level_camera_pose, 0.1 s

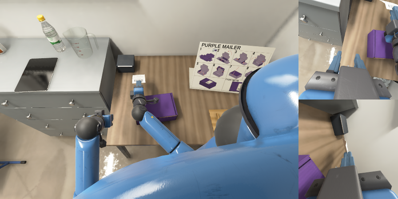R -60 667 496, -7 26 96, -2 -96 26, 0. L -209 649 276, -3 85 53, 100 0 5, 43. Base. Camera 1599, 0 86 50, 100 0 0
R485667374493526596498404526000 L448662319497585553600500505043 B500500500

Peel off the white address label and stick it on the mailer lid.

R493668363491521597498402521000 L456663326502585553600500496043
